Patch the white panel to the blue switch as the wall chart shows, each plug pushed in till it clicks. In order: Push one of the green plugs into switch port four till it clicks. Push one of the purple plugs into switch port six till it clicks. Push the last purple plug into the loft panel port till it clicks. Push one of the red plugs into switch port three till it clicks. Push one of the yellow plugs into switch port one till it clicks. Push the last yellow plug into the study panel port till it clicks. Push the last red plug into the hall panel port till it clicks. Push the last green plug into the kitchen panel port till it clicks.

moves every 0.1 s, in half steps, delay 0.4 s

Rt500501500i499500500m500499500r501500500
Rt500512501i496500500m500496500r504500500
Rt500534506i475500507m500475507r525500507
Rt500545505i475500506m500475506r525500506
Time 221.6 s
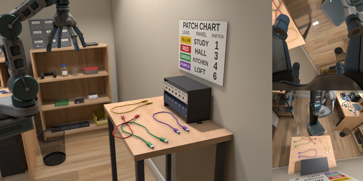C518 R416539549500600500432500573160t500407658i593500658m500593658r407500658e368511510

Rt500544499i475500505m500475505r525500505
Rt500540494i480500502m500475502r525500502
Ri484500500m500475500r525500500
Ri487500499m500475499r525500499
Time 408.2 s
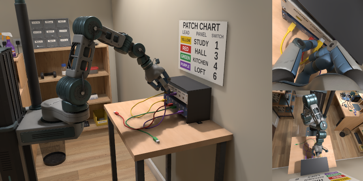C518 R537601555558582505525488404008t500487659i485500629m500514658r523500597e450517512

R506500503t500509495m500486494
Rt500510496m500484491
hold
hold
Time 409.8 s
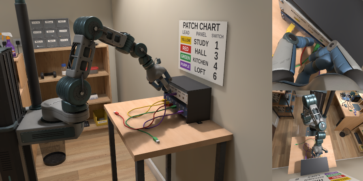C518 R539601555557582507526490404018t500477656i485500629m500513658r523500597e451517511

hold
R493504496504496498500
R487506493508494497500
R484506491511494497500
R483506492510494498500
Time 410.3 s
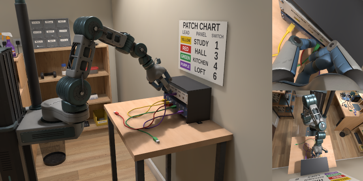C518 R539601555557582507526490404016t500482658i485500629m500517658r523500597e451517511

R484506493510494498500
R484506493510496498500
hold
R496502499503498500500
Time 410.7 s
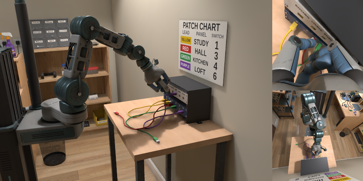C518 R536602554558580514530495405016t500482658i485500629m500518658r523500597e448516507

R500500500
hold
hold
R484502496500502500500
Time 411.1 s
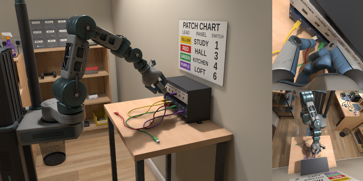C518 R534603553558579519532499405016t500482658i485500629m500518658r523500597e446515504

R469506493501506499500
R466510498501514493500
R473512508502522489500
R481514515504526487500
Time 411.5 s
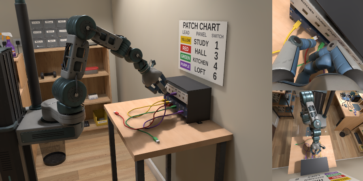C518 R534603553558579520532500405016t500482658i485500629m500518658r523500597e446515504

R485514516502528486500e500514544
R486514515501528487500
R485514516501528487500
R486514517500528486500
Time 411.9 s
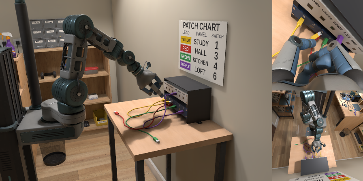C518 R527605553564575514521500402016t500482658i485500629m500518658r523500597e443515505

R486514517500528486500
R488512516500524486500
R491510513500520489500
hold
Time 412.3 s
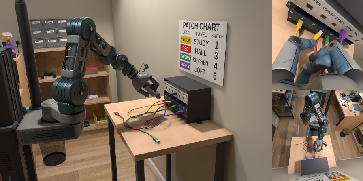C518 R525608556573569501501500400016t500482658i485500629m500518658r523500597e443518514

R499502501499504499500
hold
R500500500
hold
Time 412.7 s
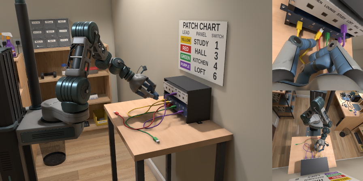C518 R523610559578562489485501401016t500482658i485500629m500518658r523500597e444522527

R507504498500498497500
R518512498498496493500
R531520499498496490500
R537524499498494490500
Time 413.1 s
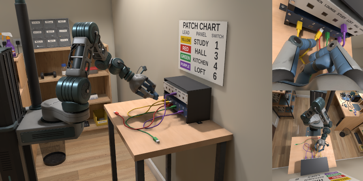C518 R523610559578562488484500401016t500482658i485500629m500518658r523500597e444523529

R538524497498494490500
R534524496500494492500
R524522498501496493500
R514520500
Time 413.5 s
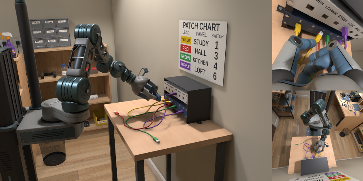C518 R527613559581558489487500401016t500482658i485500629m500518658r523500597e446525531

R506512500500498497500
R501506501
hold
hold
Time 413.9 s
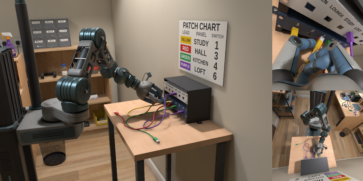C518 R534617558584553492490500400016t500482658i485500629m500518658r523500597e450529535

Rt500506500m500492500
hold
hold
Rt500504500m500491498
Rt500506498m500486495
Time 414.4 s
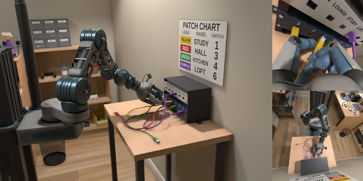C518 R534618558585553492491500400017t500482658i485500629m500518658r523500597e451530536

Rt500508497m500485494
Rt500510496
Rt500511494
Rt500512493
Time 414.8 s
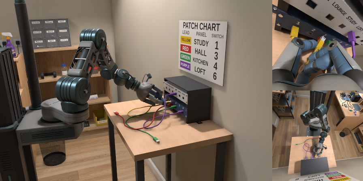C518 R534618558585553492490500400010t500486659i485500629m500515660r523500597e451530536

hold
hold
hold
R504484501500496500500
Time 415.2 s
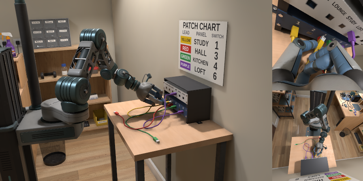C518 R533618558585553491490500400008t500488659i485500629m500515660r523500597e451530536

R503464500500494500500
R498444493497490500500
R491432489493488499500
R482426484490480490500
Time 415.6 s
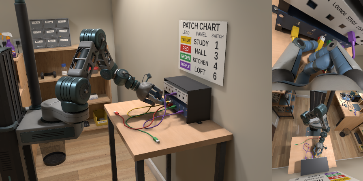C518 R533618558585553492490500400008t500489657i485500629m500516661r523500597e451530536

R477430478488474486500
R475446474484472496500
R479470475485476510500
R492492485487484520500
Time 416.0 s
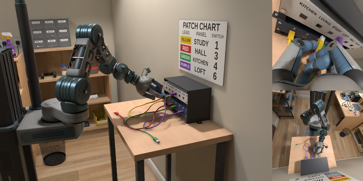C518 R533608557585552496497497400008t500489657i485500629m500516661r523500597e448524528

R504504493490492526500
R511508502491498527500
R516510507494500524500
R519512506495502520500
